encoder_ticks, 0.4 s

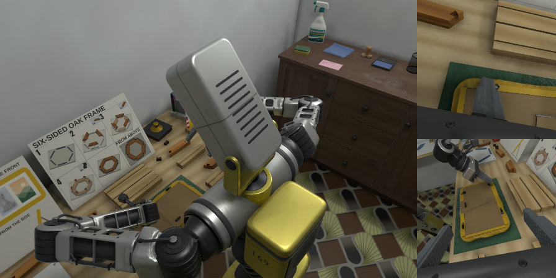R joints 44 68 -54 101 134 -62 100, 411 -191 185, 2 88 -47, 100 -2 0, 110. L joints 85 35 -127 119 20 -68 -67, 437 133 42, 64 -1 -77, -2 -100 0, 0. Torso joints 444. Base. Camera -233 399 1014, 52 -52 -67, -72 -69 -3
2548,2826,1431,3196,3572,1344,3189,110,3013,2442,604,3405,2277,1277,1282,0,444,0,0,2048

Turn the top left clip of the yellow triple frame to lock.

2548,2826,1431,3196,3572,1344,3188,110,3007,2427,611,3419,2281,1251,1292,0,444,0,0,2048
